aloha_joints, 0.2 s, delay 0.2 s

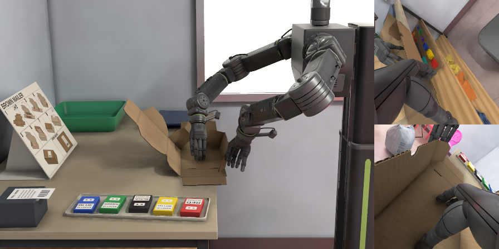R joints 65 31 -95 87 98 -41 -49, 464 -16 812, 1 3 -100, -4 100 2, 81, tips 14 -10 103, 17 85 105, 4 90 104, -11 90 102, -24 88 86. L joints 57 73 -96 133 49 -43 -15, 339 207 839, 21 24 -95, -18 96 20, 81, tips 13 10 103, 18 -89 104, 3 -90 105, -11 -90 102, -23 -88 86. Torso joints 747. Base. Camera 437 1910 1425, 4 -97 -25, -100 -4 -2
[0.995, 1.275, -1.668, 2.314, 0.852, -0.748, -0.269, 1.00, 0.013, 0.010, 0.103, 0.018, -0.089, 0.104, 0.003, -0.090, 0.105, -0.011, -0.090, 0.102, -0.023, -0.088, 0.086, 1.133, 0.535, -1.658, 1.511, 1.709, -0.721, -0.852, 1.00, 0.014, -0.010, 0.103, 0.017, 0.085, 0.105, 0.004, 0.090, 0.104, -0.011, 0.090, 0.102, -0.024, 0.088, 0.086, 0.747, 0.000, 0.000, 0.000]

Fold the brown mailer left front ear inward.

[1.158, 1.034, -1.614, 2.082, 1.268, -0.910, -0.474, 1.00, 0.013, 0.010, 0.103, 0.018, -0.090, 0.105, 0.004, -0.090, 0.105, -0.012, -0.090, 0.102, -0.024, -0.088, 0.086, 1.121, 0.521, -1.665, 1.483, 1.710, -0.725, -0.866, 1.00, 0.013, -0.008, 0.104, 0.017, 0.088, 0.105, 0.004, 0.088, 0.105, -0.011, 0.091, 0.102, -0.024, 0.087, 0.087, 0.747, 0.000, 0.000, -0.001]
